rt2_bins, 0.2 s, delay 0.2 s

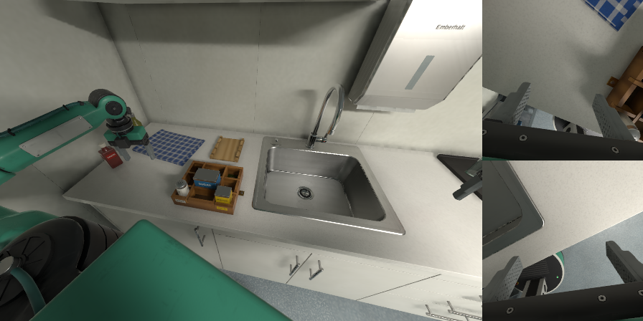R 611 -387 217, 0 0 -100, 0 -100 0, 110. L 341 602 158, 3 3 -100, 55 -83 -1, 82. Base. Camera 127 41 559, 64 36 -68, 49 -87 0

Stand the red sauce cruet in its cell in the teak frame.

0 128 128 128 128 128 128 0 127 167 131 135 121 164 65 128 128 128
